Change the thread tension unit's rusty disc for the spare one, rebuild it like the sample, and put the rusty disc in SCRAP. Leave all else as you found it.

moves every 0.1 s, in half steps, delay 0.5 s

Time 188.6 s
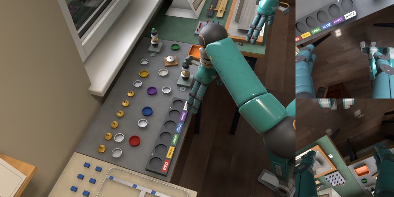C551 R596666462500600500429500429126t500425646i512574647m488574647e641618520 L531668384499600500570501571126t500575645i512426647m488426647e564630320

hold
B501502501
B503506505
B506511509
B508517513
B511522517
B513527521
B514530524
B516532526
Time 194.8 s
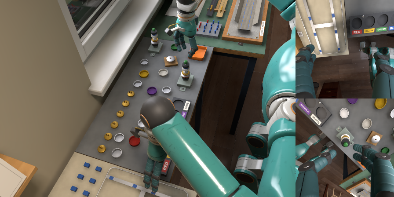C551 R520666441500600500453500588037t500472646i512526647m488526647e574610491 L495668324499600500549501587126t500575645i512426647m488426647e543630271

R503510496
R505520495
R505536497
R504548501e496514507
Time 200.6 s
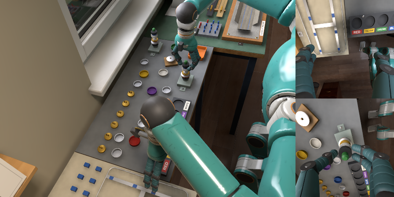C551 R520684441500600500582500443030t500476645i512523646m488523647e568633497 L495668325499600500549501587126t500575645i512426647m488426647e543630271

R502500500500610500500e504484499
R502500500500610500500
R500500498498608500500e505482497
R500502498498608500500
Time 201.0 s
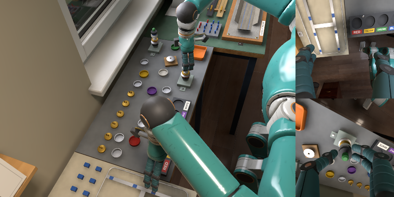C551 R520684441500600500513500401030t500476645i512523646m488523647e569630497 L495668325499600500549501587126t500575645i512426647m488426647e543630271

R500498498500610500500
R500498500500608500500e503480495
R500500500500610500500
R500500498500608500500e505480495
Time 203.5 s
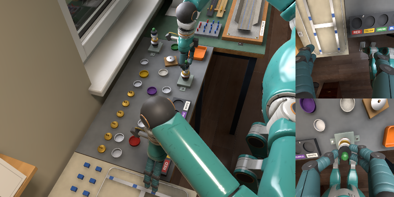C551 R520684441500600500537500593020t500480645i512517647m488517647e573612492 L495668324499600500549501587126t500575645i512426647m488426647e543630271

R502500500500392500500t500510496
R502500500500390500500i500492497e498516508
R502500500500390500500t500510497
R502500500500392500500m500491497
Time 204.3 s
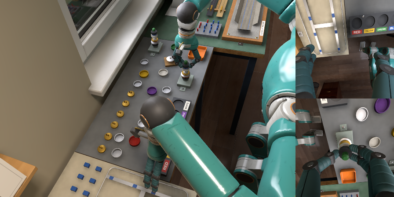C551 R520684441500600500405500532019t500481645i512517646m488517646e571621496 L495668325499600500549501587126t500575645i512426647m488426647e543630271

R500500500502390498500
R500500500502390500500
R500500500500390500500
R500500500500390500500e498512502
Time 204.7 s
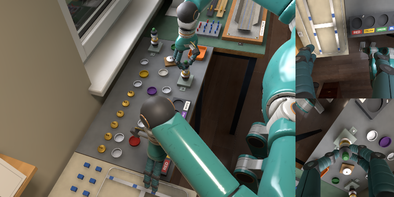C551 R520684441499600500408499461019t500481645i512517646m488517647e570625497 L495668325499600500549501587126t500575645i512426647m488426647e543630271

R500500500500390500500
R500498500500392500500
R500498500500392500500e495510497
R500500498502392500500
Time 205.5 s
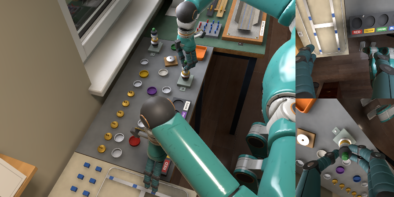C551 R520684441500600500548500412018t500481645i512516646m488517646e568632498 L495668324499600500549501587126t500575645i512426647m488426647e543630271

R500500498500390500500t500501500i500499500m500499500
R500500498500416500500t500499500i500501500m500501500
R500500498500460500500t500498499i500502499m500502499
Rt500498499i500502499m500502499
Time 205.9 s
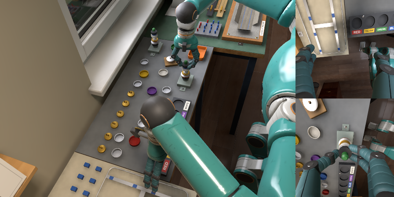C551 R520684441500600500599500486019t500481645i512516646m488517646e567635497 L495668325499600500549501587126t500575645i512426647m488426647e543630271

R500500500
Ri500501500m500502500
R500500502500524500500m500501500
R500500502500568500500e502490502
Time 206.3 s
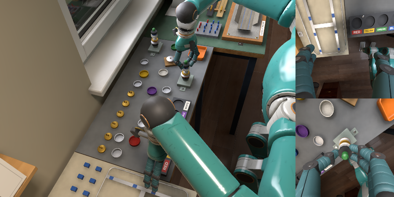C551 R520683441500600500582500558021t500479646i512518647m488518647e567637497 L495668325499600500549501587126t500575645i512426647m488426647e543630271

R500500502500600500500i500501500m500501500
R500500502500610500500i500502500
R500500502500608500500e504488501
R500500502500608500500
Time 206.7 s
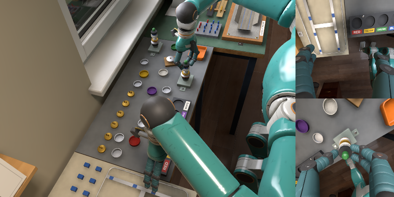C551 R520683441500600500579500561025t500477645i512520646m488520646e567637497 L495668324499600500549501587126t500575645i512426647m488426647e543630271

R500500500500610500500e504486501
R500500500500608500500
R502500502500608500500e507484504
R502500502500610500500
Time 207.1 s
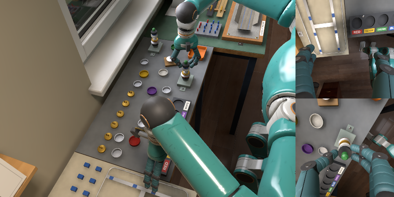C551 R520684441500600500599500511026t500477645i512520646m488521646e567636497 L495668324499600500549501587126t500575645i512426647m488426647e543630271

R502498500500610500500
R502500500500608500500e504484499
R500500500500608500500
R500500498500608500500
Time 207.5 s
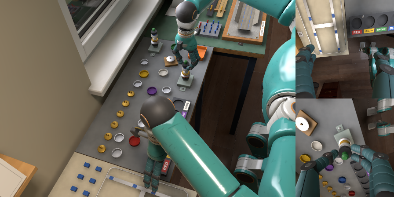C551 R520683441500600500568500427027t500477645i512522646m488521646e568633497 L495668325499600500549501587126t500575645i512426647m488426647e543629271

R502500498500610500500e506480499
R502500500500610500500m500501500
R500500500500608500500
R500502498498608500500e503486496
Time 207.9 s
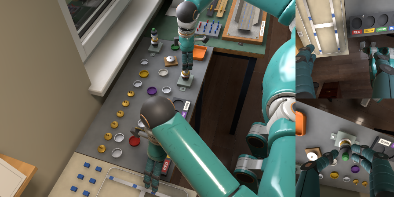C551 R520683442500600500502500400027t500477645i512522646m488521646e569629497 L495668324499600500549501587126t500575645i512426647m488426647e543630271

R500500498500610500500
R500498500500608500500
R500500498500608502500e505480495
R500500500500608500500
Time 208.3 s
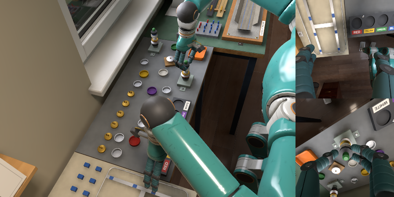C551 R520683441500600500421500439027t500477645i512522646m488522646e570625497 L495668324499600500549501587126t500575645i512426647m488426647e543630271

R500500500500610500500e504480493
R498500500500610500500
R498500498500608500500e504478491
R498500500500608500500
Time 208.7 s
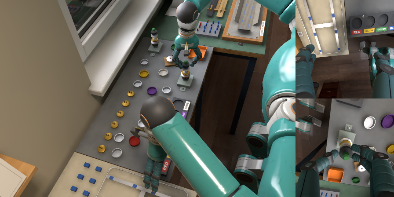C551 R521683441500600500400500507028t500477645i512522646m488522646e571623496 L495668324499600500549501587126t500575645i512426647m488426647e543630271

R498500500500610500500
R500500500500610500500e506474489
R500500502500586500500t500504500i500496500m500496500
R500498500500542500500
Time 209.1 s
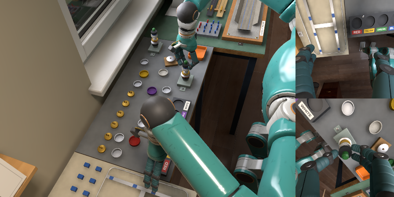C551 R520683441500600500438500579028t500477645i512522646m488522646e572618494 L495668324499600500549501587126t500575645i512426647m488426647e543630271

Rt500504500m500496500
Rt500498500i500501500m500496500
R500500502m500496500
Rm500496500
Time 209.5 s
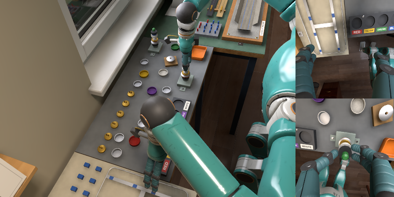C551 R520684441500600500526500596028t500477645i512522646m488522646e572613492 L495668325499600500549501587126t500575645i512426647m488426647e543630271

Rt500501500m500501500
R500500500500476500500t500505499i500497499m500498499
R500500498500432500500t500508498i500495499m500496499
R500500500500400500500m500496499e496516507
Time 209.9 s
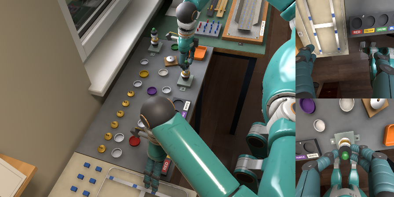C551 R520683441500600500544500590023t500478645i512520646m488517646e573612492 L495668324499600500549501587126t500575645i512426647m488426647e543630271

R502500500500390500500t500506498i500495499m500494498
R502500500500392500500t500508498i500495499m500493498
R502500500500392500500t500509497i500494498m500492497
R502500500500390500500e496518507
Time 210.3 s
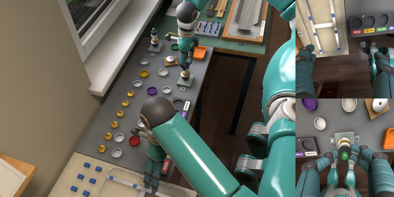C551 R520683441500600500530500595022t500479645i512519646m488516646e573612492 L495668324499600500549501587126t500575645i512426647m488426647e543630271

R502500500500390500500t500509497i500493498m500492497
R502500500500392500500
R502500500500392500500e499514506
R500500500500390500500t500510496i500491497m500490497
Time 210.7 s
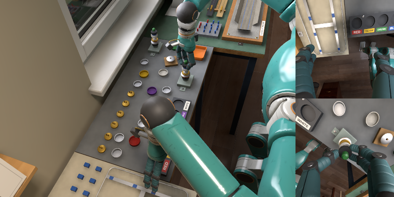C551 R520683441500600500461500592019t500480645i512518646m488516646e572617494 L495668324499600500549501587126t500575645i512426647m488426647e543630271

R502500500500390498500t500512496i500490497m500489497
R502500500500390498500t500513495i500489497m500488496
R500500500500390500500i500489496m500487495e497514504
R500500500500392500500
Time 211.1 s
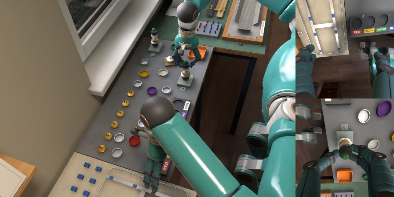C551 R520683441500600500403500523019t500481645i512518646m488516646e571622496 L495668325499600500549501587126t500575645i512426647m488426647e543630271

R502500500500392500500i500489496
R502500500500390500500e496516501
R502500500500388500500
R500500500502390500500e496510499
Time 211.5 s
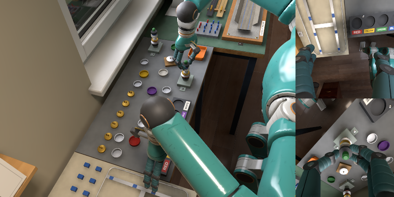C551 R520683442500600500418500443018t500482645i512518646m488516646e570626497 L495668324499600500549501587126t500575645i512426647m488426647e543630271

R500500500502392500500
R502500500502392500500
R502500500500392498500e496512499
R500500500500390498500
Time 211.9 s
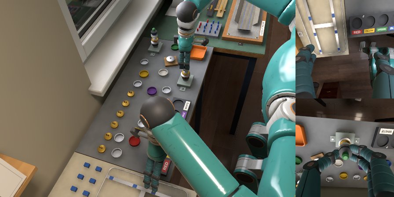C551 R520683442500600499477499403018t500482645i512518646m488516646e569629498 L495668324499600500549501587126t500575645i512426647m488426647e543630271

R500500500502390500500
R502500500502390502500e498508500
R500500500500392500500
R500500500500390500500t500507498i500495499m500494498
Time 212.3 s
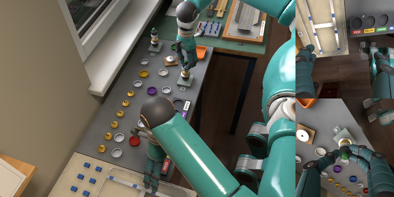C551 R520683441499600500556500417018t500482645i512517646m488516646e568632498 L495668324499600500549501587126t500575645i512426647m488426647e543630271

R500500500500390500500t500501500i500500501m500500501e498506500
R500500500500414500500t500499500i500502500m500502500
R500500500500458500500t500498500i500503500m500503500
Rt500498499i500502499
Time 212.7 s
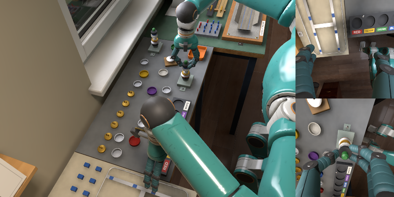C551 R520683441500600500600500496018t500481645i512517646m488515646e568635497 L495668324499600500549501587126t500575645i512426647m488426647e543630271

hold
hold
R500500500500546500500
R500500502500592500500
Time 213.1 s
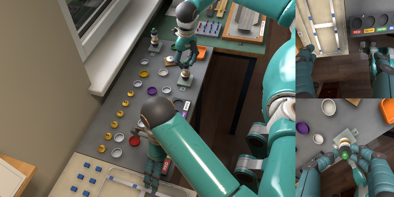C551 R520683441500600500580500560022t500479645i512519646m488517647e567637497 L495668324499600500549501587126t500575645i512426647m488426647e543630271

R500500502500608500500m500502500e504490503
R500500502500610500500t500500501i500500501m500503500
R500500500500610500500e502486498
R500500500500608500500
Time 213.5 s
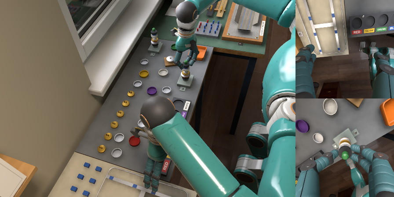C551 R520683441500600500582500558025t500478645i512520646m488519647e567637497 L495668324499600500549501587126t500575645i512426647m488426647e543630271

R500500502500610500500i500501500e506482501
R502500502500608500500
R502498500500608500500
R502500500498610500500t500499500
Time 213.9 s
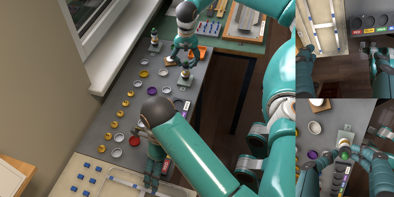C551 R520683441500600500598500480026t500478645i512521646m488521647e568635497 L495668325499600500549501587126t500575645i512426647m488426647e543630271

R502502500500608500500e506484501
R500500500500608500500
R500498500500610500500
R502500500500610500500e504484499
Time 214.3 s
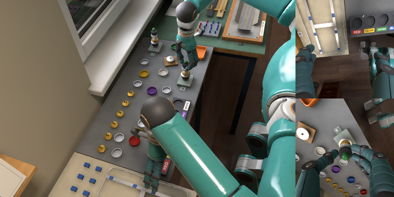C551 R520683442500600500551500414027t500478646i512521646m488522647e568632497 L495668324499600500549501587126t500575645i512426647m488426647e543630271

R502500500500610500500
R500500498498608500500e506482499
R500500500498608500500
R500500498500610500500
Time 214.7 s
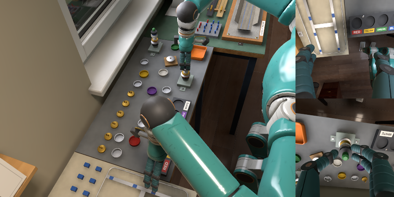C551 R520683442500600500471500404028t500477646i512522646m488522647e569629497 L495668324499600500549501587126t500575645i512426647m488426647e543630271

R500500498500610500500e503482495
R500500498500608500500
R500500500500608500500e504478493
R498500500500610500500
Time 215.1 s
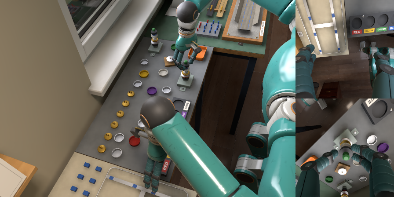C551 R520683441500600500415500447028t500477646i512522646m488522647e570626497 L495668324499600500549501587126t500575645i512426647m488426647e543630271

R498500498500610500500
R500500498500610500500e504478491
R498500500500608500500
R498500502500608500500
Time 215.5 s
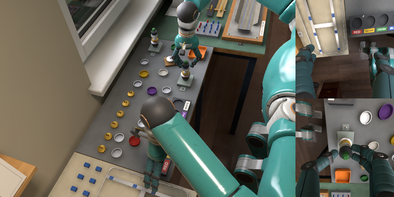C551 R521683441500600500404500527028t500477646i512522646m488522647e571622496 L495668324499600500549501587126t500575645i512426647m488426647e543630271

R498500502500610500500e506478491
R500500500500602500500t500504500i500496500m500496500
R500500500500564500500t500505500m500495500
R500500500500524500500t500505500i500496500m500495500
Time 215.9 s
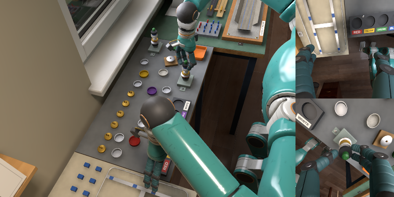C551 R520683441500600500465500594028t500477646i512522646m488522647e572617494 L495668324499600500549501587126t500575645i512426647m488426647e543630271

Rt500500499i500495500m500495500
Rt500499499i500501500m500498500
Rt500507498i500496499m500496499
Rt500514496i500493497m500493497
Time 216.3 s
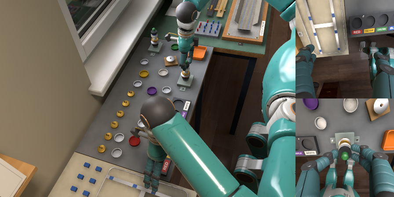C551 R520683441500600500534500594027t500477646i512521646m488521647e572613492 L495668324499600500549501587126t500575645i512426647m488426647e543630271

R500500500500492500500t500518494i500489496m500490496
R500500500500454500500i500489496m500489496
R502500500500412500500i500488496e498512508
R502500502500394500500
R502500500500392500500
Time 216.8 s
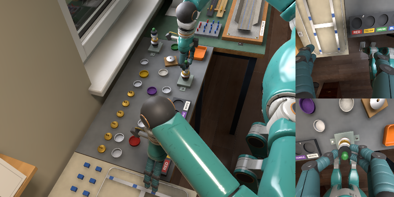C551 R520683441500600500544500590021t500479645i512518647m488517647e573613492 L495668324499600500549501587126t500575645i512426647m488426647e543630271

R502498500500390500500e496522509
R502498500500390500500
R502500500500392500500e498516508
R502500500500390500500
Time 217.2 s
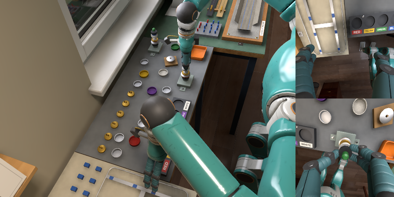C551 R520683441500600500511500599019t500481645i512518646m488516646e572614493 L495668325499600500549501587126t500575645i512426647m488426647e543630271

R502498500500390500500
R500500500500390500500e495516503
R500500500500390500500
R500498500500392500500
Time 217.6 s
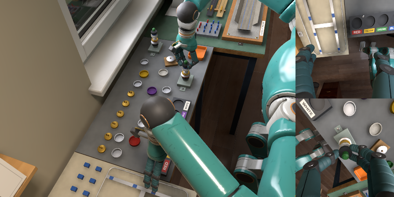C551 R520683441500600500427500568019t500481645i512518647m488516646e571619495 L495668324499600500549501587126t500575645i512426647m488426647e543630271

R500498500500390500500e497514504
R500500500500390500500
R500500500502392500500
R500498500502390500500
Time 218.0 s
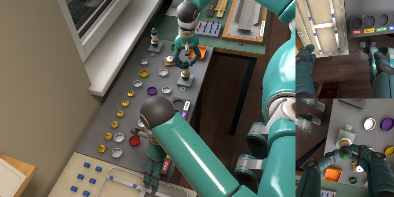C551 R520683441499600500400499491019t500482645i512518647m488516647e571623496 L495668325499600500549501587126t500575645i512426647m488426647e543630271

R500498500500392498500e496510499
R500500500500392498500
R500500500500390500500
R500498500500390500500e500508502
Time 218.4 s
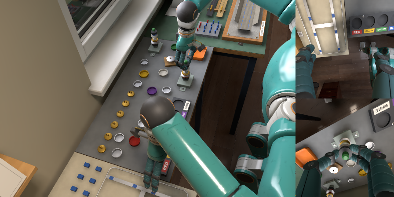C551 R520683442500600500440499420019t500482645i512518647m488516647e570627497 L495668325499600500549501587126t500575645i512426647m488426647e543630271

R500498498502390500500
R500500498502392500500
R502500500500390500500
R502498500500392500500e500508502
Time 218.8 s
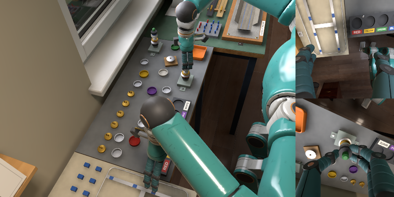C551 R520683442500600500518500402019t500481645i512518647m488516647e569630497 L495668324499600500549501587126t500575645i512426647m488426647e543630271

R500498498500392500500
R500500498500390500500t500511496i500490497m500491497
R502498500500392500500t500504499i500497499m500497499e500508502
R502498500500398502500t500499500i500501500m500501500
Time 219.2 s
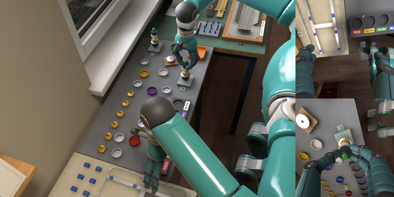C551 R520683441500600500585500447019t500481645i512518647m488516647e568633497 L495668324499600500549501587126t500575645i512426647m488426647e543630271

R500500500500436502500t500498500i500502500m500502500
Rt500497500i500503500m500504500
Ri500503500
Ri500502500
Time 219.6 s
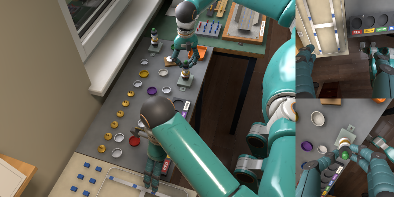C551 R520683441501600500596499527019t500481645i512518647m488516647e567636497 L495668325499600500549501587126t500575645i512426647m488426647e543630271

R500500500500508500500m500502500
R500500500500546500500
R500500500500586500500e500486500
R500500502500606498500
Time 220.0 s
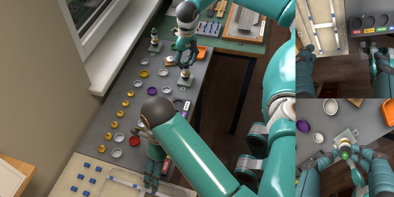C551 R520683441500600500579500562024t500478646i512521647m488518647e567638497 L495668324499600500549501587126t500575645i512426647m488426647e543630271

R500500502500610500500
R500500502500610500500e504488501
R500498502500610500500
R502500502500610500500
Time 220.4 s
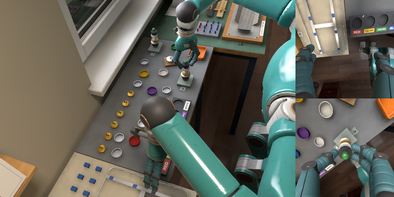C551 R520683441500600500591500541028t500477646i512522647m488521647e567637497 L495668324499600500549501587126t500575645i512426647m488426647e543630271

R502500500500608500500e506482501
R502500500498610500500
R500500500498608500500
R500500500500608500500
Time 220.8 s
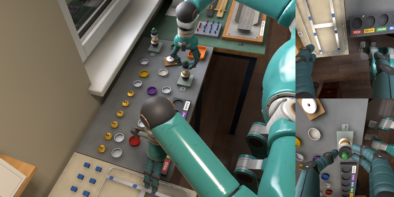C551 R520683441500600500592500460028t500477646i512522647m488522647e568635497 L495668324499600500549501587126t500575645i512426647m488426647e543630271

R502498500500608500500e504482499
R502500500500610500500
R502500500500610500500e504484499
R502500498500610500500
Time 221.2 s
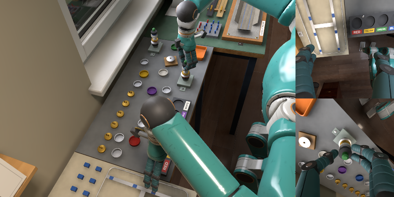C551 R520683442500600500532500405028t500477646i512522647m488522647e569631498 L495668324499600500549501587126t500575645i512426647m488426647e543630271

R500500498498610500500e505480497
R500500500498610500500
R500500500500610500500
R500502498500610500500e503482495
